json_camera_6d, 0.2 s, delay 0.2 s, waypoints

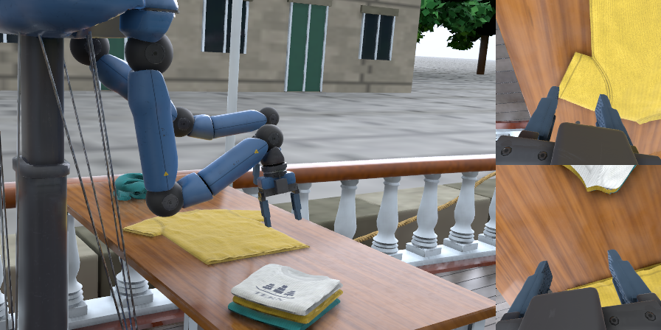R 95 146 1659, 17 98 13, -95 20 -25, 77. L 58 55 2141, -6 98 20, -96 0 -29, 51. Base. Camera 612, 6 -98 -20
{"right": {"position": [0.095, 0.146, 1.659], "rotation": [0.269, 0.085, -0.959, -0.948, 0.198, -0.249], "gripper": 0.077}, "left": {"position": [0.058, 0.055, 2.141], "rotation": [0.282, 0.205, -0.937, -0.958, 0.002, -0.288], "gripper": 0.051}, "base": [0.000, 0.000, 0.000]}

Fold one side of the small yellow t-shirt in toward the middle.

{"right": {"position": [0.093, 0.182, 1.666], "rotation": [0.269, 0.085, -0.959, -0.948, 0.198, -0.248], "gripper": 0.077}, "left": {"position": [0.056, 0.091, 2.148], "rotation": [0.298, 0.205, -0.932, -0.953, 0.006, -0.304], "gripper": 0.051}, "base": [0.000, 0.000, 0.000]}
